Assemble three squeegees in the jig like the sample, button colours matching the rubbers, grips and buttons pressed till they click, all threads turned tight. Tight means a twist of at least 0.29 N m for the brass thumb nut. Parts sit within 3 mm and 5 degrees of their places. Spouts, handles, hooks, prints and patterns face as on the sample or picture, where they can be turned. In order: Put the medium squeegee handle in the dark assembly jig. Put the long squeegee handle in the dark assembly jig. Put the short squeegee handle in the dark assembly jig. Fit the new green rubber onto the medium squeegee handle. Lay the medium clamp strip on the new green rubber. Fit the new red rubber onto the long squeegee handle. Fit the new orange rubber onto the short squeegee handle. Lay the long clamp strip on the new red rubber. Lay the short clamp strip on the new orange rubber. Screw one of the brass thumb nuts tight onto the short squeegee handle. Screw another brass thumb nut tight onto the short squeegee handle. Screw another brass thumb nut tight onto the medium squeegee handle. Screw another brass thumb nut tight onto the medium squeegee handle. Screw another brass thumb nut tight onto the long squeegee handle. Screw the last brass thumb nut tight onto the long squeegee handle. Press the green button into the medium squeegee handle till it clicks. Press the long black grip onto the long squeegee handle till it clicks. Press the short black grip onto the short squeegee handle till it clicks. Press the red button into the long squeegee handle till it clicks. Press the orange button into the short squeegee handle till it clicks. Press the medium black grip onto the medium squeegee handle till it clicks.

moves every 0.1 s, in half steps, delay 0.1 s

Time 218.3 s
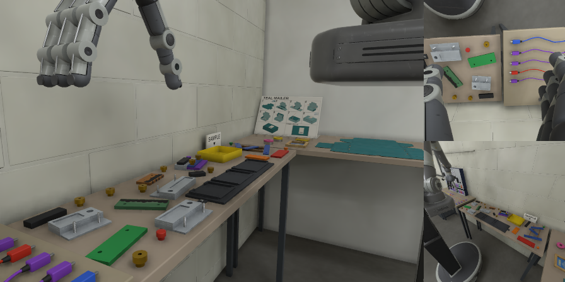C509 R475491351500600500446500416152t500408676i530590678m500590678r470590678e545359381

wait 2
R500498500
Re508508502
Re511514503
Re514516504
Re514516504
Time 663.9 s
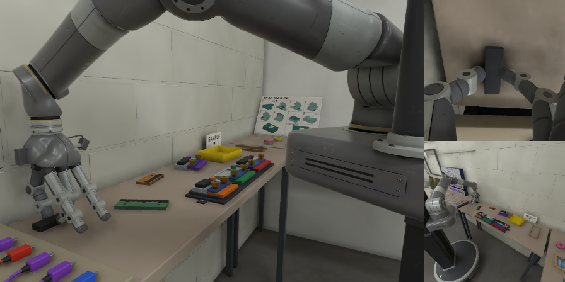C509 R419563397502600499590498457023t500474675i530614666m500520677r470616665e498458353

R500488500r500496502
R500480500i500498501r500494504
R501478502
R501486502r500494504
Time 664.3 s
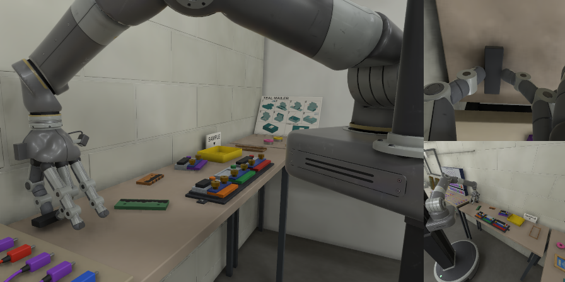C509 R419560397502600499590498457023t500474676i530609669m500520677r470609669e498457353

hold
hold
R500488500
R504474502
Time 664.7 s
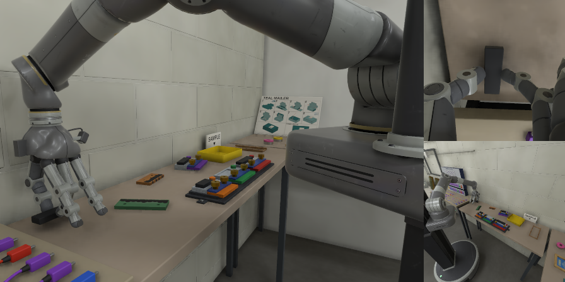C509 R419559397502600499590498457023t500474676i530606671m500520677r470605672e499456353

R516462512
R531460526
R555468547e517460502
R574480564e519458505
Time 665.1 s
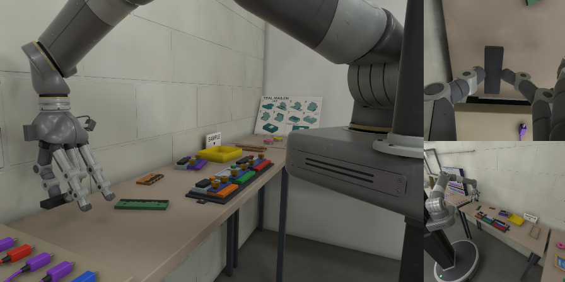C509 R424551401502600499591498458023t500474676i530606672m500520677r470604672e501450353

R586490573
R590496577499502498500
R589500576
R589500576
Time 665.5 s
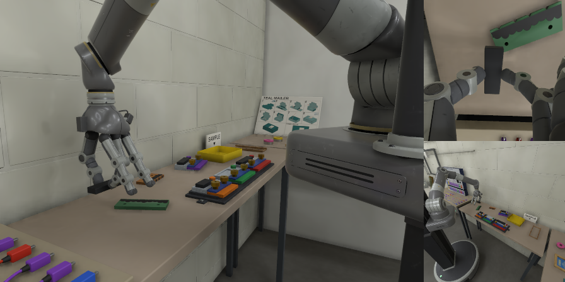C509 R443549417502600498590498457023t500474676i530606672m500520677r470604672e506440355

R589498576
R590498577
R591500579
R590500580502502499500
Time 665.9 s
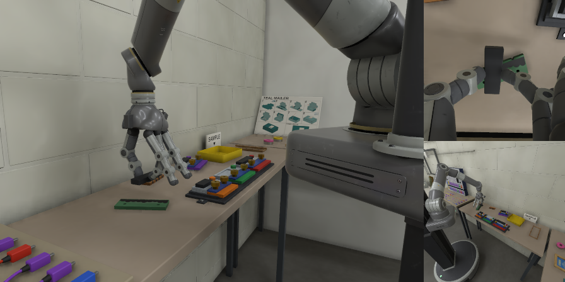C509 R461549432502600498590498457023t500474676i530606672m500520677r470604672e509432363

R589500578
R589500576
R589498576
R590500577e501490555
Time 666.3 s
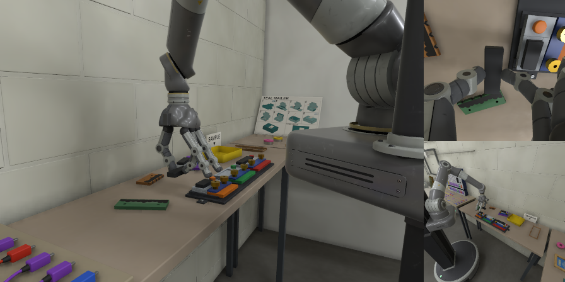C509 R481549449502600499590498456023t500474676i530606672m500520677r470604672e511426374

R590500577501502497500
R589500576
R585502571
R577504566
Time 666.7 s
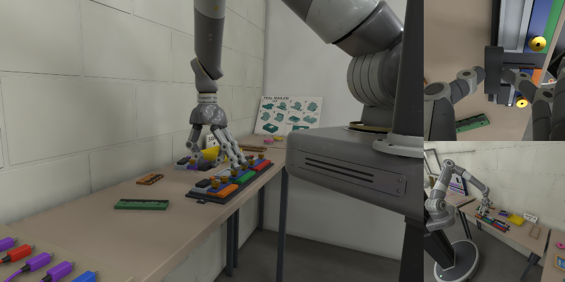C509 R503549468503600499590497456023t500474676i530606672m500520677r470604672e512424387

R559510551
R540514533
R521518516
R505520504
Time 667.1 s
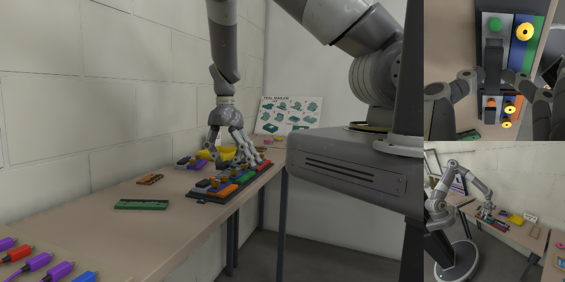C509 R515552478503600499590497456023t500474676i530606672m500520677r470604672e513424399

R500512500
hold
hold
hold
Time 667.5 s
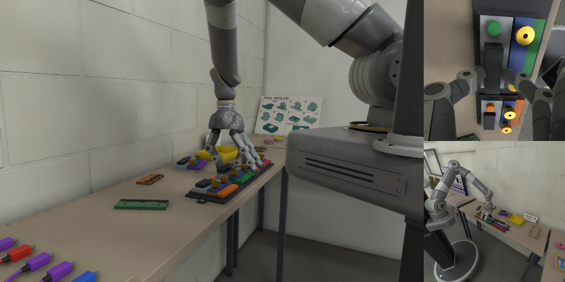C509 R515554478503600499589497455023t500474676i530606672m500520677r470604672e512425400

hold
hold
R499500498
R497500499
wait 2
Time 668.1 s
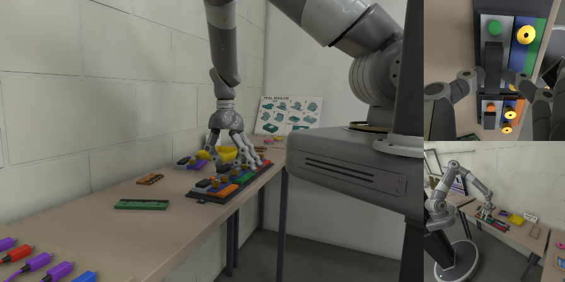C509 R515554478503600499589497455023t500474676i530606672m500520677r470604672e512425400

hold
R500502500
R499506503500502500500
R500508504
R501508502
R502508499
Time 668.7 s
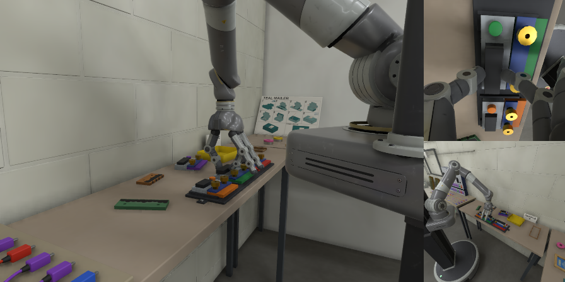C509 R515555479503600499589497455023t500474676i530606672m500520677r470604672e511426401

R502506499
R501504502
R502502503
R502500503
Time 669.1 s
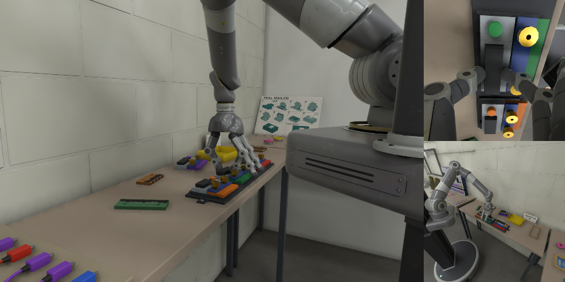C509 R515557478503600499589497455023t500474676i530606672m500520677r470604672e511427401

R502500503
hold
hold
Ri500504497m500496499
Rt500501500i500501499m500499500
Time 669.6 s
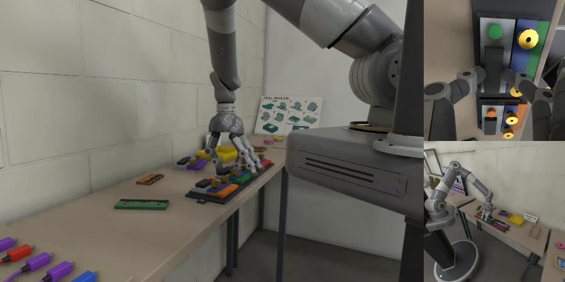C509 R515557479503600499589497455023t500474676i530606672m500520677r470604672e511427402

Rt500499500i500501500m500501500
Rt500498500m500502500
Rt500497500m500503500
Ri500501499
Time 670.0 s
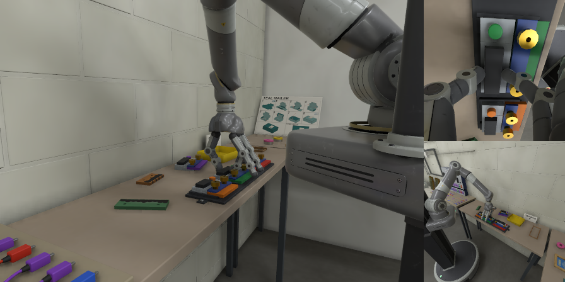C509 R515557479503600499589497455025t500473676i530604673m500521678r470604672e511427402

Ri500506496m500503500r500506496
Ri500512492m500503500r500513491
R500498500i500513490m500503500r500513491
R499492498i500511492r500513490
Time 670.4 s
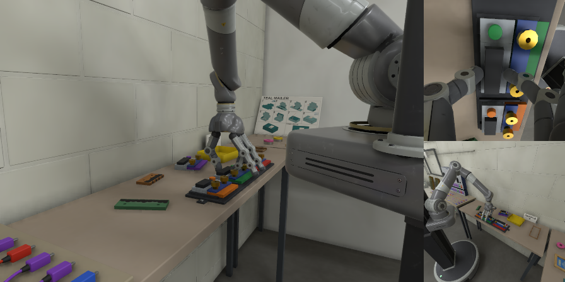C509 R515557479503600499589497455030t500471676i530609670m500524678r470607670e511427402

R499484498i500508493r500509493
R500482500501500502500i500506495r500506495
R498484501r500503497
R497490499
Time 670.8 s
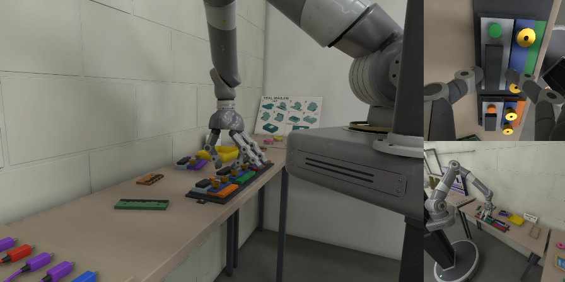C509 R515554479502600499589498455033t500471676i530623659m500527678r470623658e512426401

R499496498r500502498
Rr500504496
hold
hold
hold
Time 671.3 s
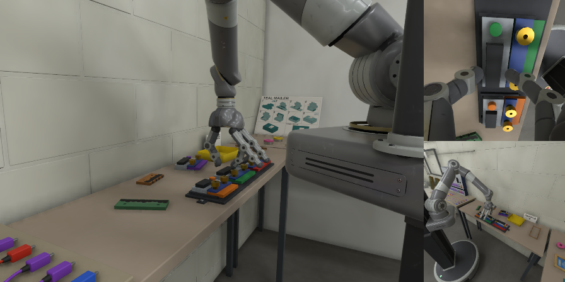C509 R515553479502600499589498455033t500471676i530624657m500527678r470622659e513425400

R501500502t500505500m500496500r500503498
R501502502
Rt500505500
Rt500505500m500496500
Rt500505500m500496500
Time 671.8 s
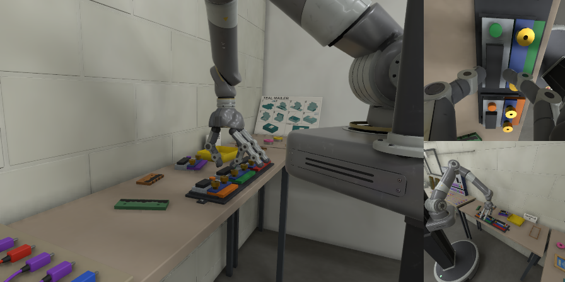C509 R515553479502600499589498455024t500475676i530624657m500523678r470624657e512425400

Rt500505500m500496500
Rt500505500m500496500
Rt500505500m500496500
Rt500505500m500496500
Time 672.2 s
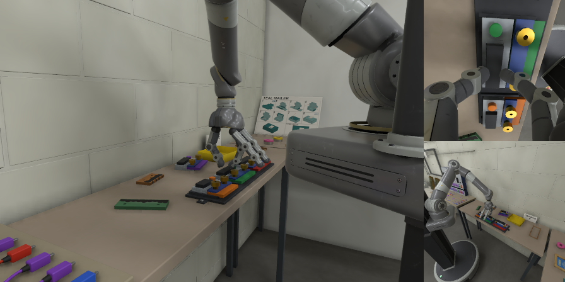C509 R515553479502600499589498455015t500480676i530624657m500519678r470625657e512425400

Rt500505500m500496500
Rt500505500m500496500
Rt500505500m500496500
Rt500505500m500496500
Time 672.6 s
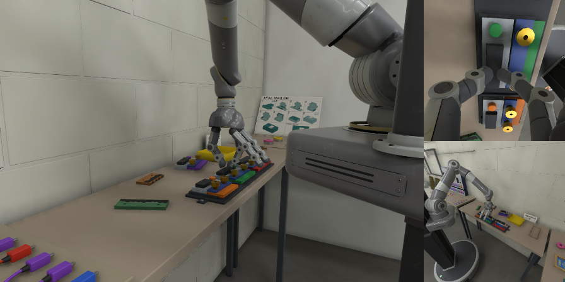C509 R515553479502600499589498455005t500486676i530624657m500514678r470625657e512425400

Rt500504500m500496500
Rm500496500
Rt500501500m500498500
Rt500508497i500498502m500489495r500498502
R500502500t500504499i500493506m500495498r500493506
Ri500493506r500493506
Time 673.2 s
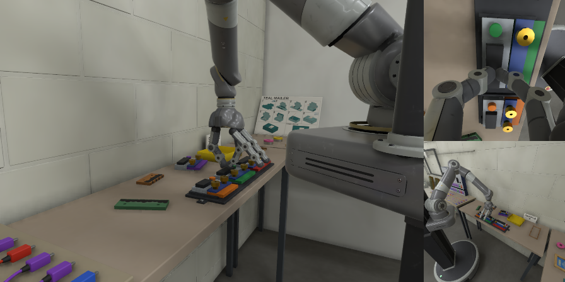C509 R515553479502600499589498455000t500490676i530624657m500510678r470624657e512425400

Rt500503499i500494505r500492506
Ri500496503r500493505
R502502499r500493505
R502506499i500498501
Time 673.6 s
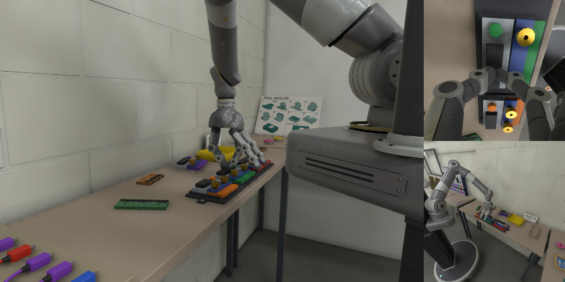C509 R515553479502600499589498455000t500490676i530617663m500510678r470616664e512425400

R500512500i500497502m500496498
R500518500t500507496m500489495r500499500
R502526499t500516491i500496503m500474486r500499500
R503532498t500525486i500494504m500460475r500496503
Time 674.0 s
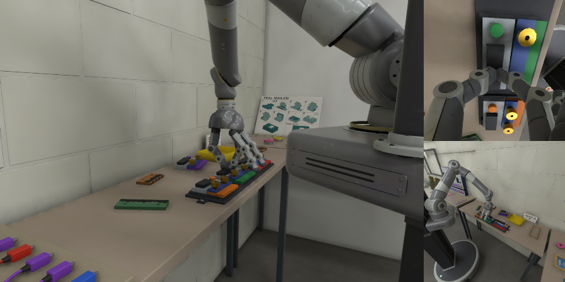C509 R515554479502600500589498455000t500492675i530613666m500511678r470610668e512425401

R503538498t500526485i500493505m500460474r500493504
R505540497t500525486i500493504r500492505
Ri500494504m500460475r500492505
Ri500495502r500492504
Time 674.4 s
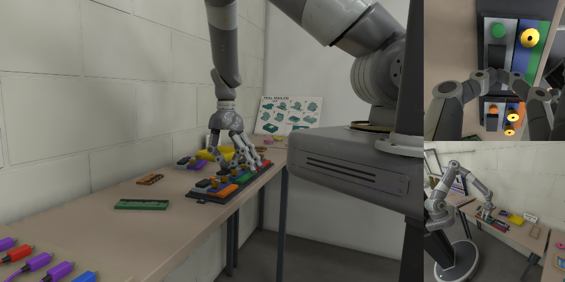C509 R514555479501600500589500455000t500494673i530606671m500510676r470604671e512426402

Ri500496502
hold
R505532497t500518491i500501500m500466481r500502499
R505520497t500492501i500511494m500495496r500513493
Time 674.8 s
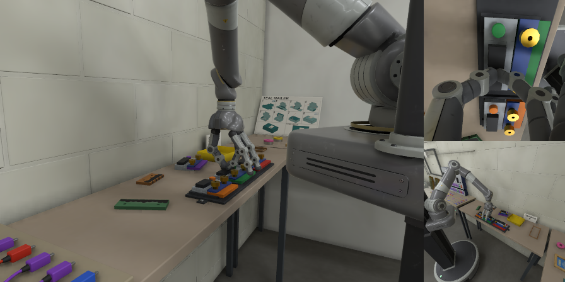C509 R514555479501600500589500455000t500494673i530601674m500510676r470596675e512426402

R506494499t500464504i500516490m500532503r500520488
R504462500499500498500t500456504i500514490m500540503r500521487
R508434509i500509493m500542502r500517487
R516426523t500473499i500508493
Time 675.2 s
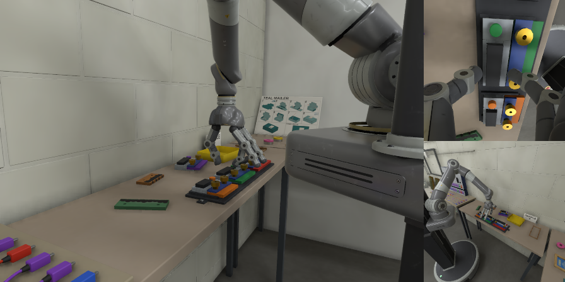C509 R515551479502600499589498455039t500469677i530615665m500532679r470615665e514424400

R531440549i500508493
R545460574t500491499
R555474588
R560480592i500501499
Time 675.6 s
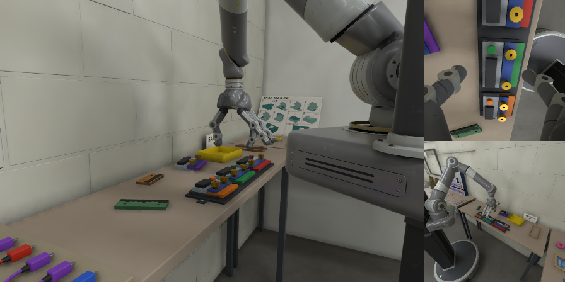C509 R523537492502600499589498455088t500443676i530624657m500555678r470624657e519419404

R561482594
R560480592
R558482589
R552484583
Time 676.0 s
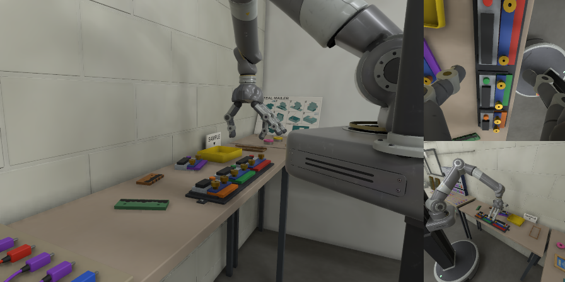C509 R535533510502600499589498455089t500443676i530625657m500555678r470624657e523423422

R543486567
R529490543
R515494522
hold
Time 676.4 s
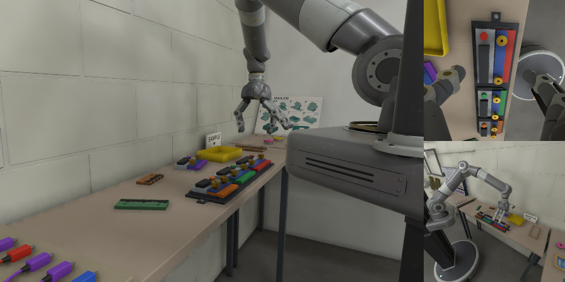C509 R545530525502600499589498455089t500443676i530625657m500555678r470624657e528427434

R501500502
hold
hold
hold
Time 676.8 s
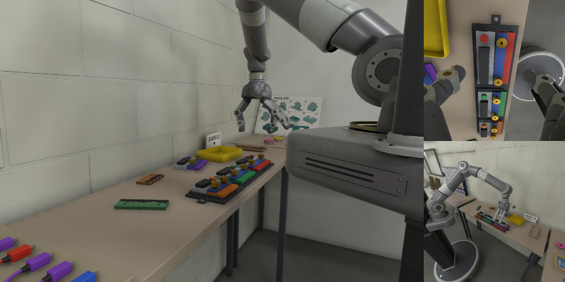C509 R545530526502600499589498455089t500443676i530625657m500555678r470624657e528427435

hold
hold
hold
hold
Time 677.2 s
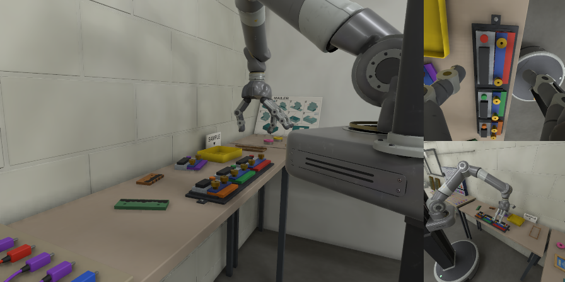C509 R545530525502600499589498455089t500443676i530625657m500555678r470624657e528427435

done
